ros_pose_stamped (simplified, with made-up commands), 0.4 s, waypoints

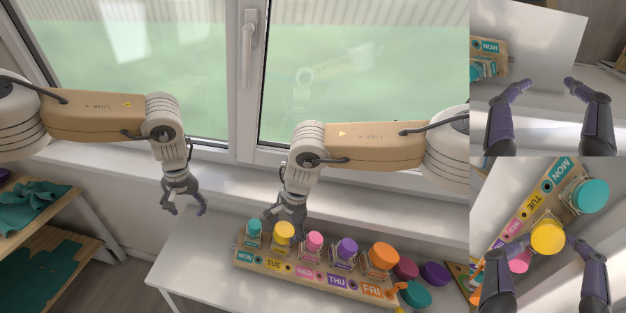R 421 -126 135, -1 0 -100, 87 49 -1, 53, tips 0 -35 146, 0 35 147. L 436 157 183, 0 0 -100, 0 100 0, 54, tips 0 35 146, 0 -35 147. Base. Camera 108 5 644, 79 4 -61, 5 -100 0
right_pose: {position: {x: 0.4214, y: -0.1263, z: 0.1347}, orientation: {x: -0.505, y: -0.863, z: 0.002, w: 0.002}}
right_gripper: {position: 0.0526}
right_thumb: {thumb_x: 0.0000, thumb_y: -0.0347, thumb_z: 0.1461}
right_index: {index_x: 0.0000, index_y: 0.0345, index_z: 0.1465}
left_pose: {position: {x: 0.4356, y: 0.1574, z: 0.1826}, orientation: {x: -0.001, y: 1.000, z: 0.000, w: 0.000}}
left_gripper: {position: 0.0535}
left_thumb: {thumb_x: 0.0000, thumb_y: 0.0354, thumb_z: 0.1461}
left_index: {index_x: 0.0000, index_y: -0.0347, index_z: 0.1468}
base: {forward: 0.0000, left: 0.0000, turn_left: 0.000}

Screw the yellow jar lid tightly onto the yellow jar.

right_pose: {position: {x: 0.4222, y: -0.1265, z: 0.1353}, orientation: {x: -0.435, y: -0.900, z: 0.000, w: -0.001}}
right_gripper: {position: 0.0599}
right_thumb: {thumb_x: 0.0000, thumb_y: -0.0379, thumb_z: 0.1462}
right_index: {index_x: 0.0000, index_y: 0.0378, index_z: 0.1467}
left_pose: {position: {x: 0.4357, y: 0.1573, z: 0.1825}, orientation: {x: -0.001, y: 1.000, z: 0.000, w: 0.000}}
left_gripper: {position: 0.0534}
left_thumb: {thumb_x: 0.0000, thumb_y: 0.0351, thumb_z: 0.1462}
left_index: {index_x: 0.0000, index_y: -0.0352, index_z: 0.1464}
